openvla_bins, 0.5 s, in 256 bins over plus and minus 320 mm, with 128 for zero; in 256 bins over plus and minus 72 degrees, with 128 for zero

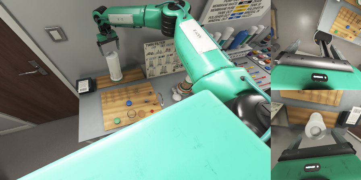R -172 -272 709, 1 55 84, -83 47 -29, 107. L -419 13 230, 0 55 84, 90 -36 24, 110. Base. Head -25 57. Camera 749, 0 -55 -84

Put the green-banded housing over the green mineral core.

128 140 147 128 128 128 249 128 128 128 128 128 128 255 128 128 128 128 128
